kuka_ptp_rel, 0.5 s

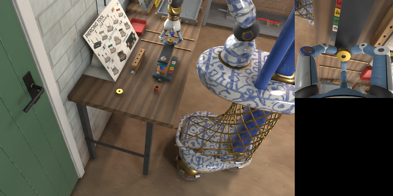R joints -9 30 -31 126 30 31 -29, 405 -109 898, 0 1 -100, 96 -27 0, 40, tips 0 -28 132, 24 14 132, -24 14 133. Torso joints 573. Base. Camera 231 1048 1745, 15 -64 -75, -96 -29 5

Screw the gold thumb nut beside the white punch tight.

PTP_REL {A1 12.55, A2 -2.65, A3 14.38, A4 0.17, A5 -13.27, A6 -2.78, A7 -48.12}
GRIP(39.2)
